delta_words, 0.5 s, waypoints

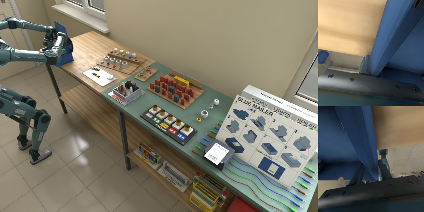R -830 940 1592, -38 91 -16, 70 17 -69, 41. L -975 971 1753, -27 93 -25, 70 1 -71, 9. Base. Camera 1810, 1 67 74, 100 -1 0

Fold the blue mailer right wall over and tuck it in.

R right 9 down 4 near 7 tipnear 11 ccw 1 tipright 5 close 26 L left 3 down 7 near 3 tipnear 3 tipleft 3 close 9 B500500500
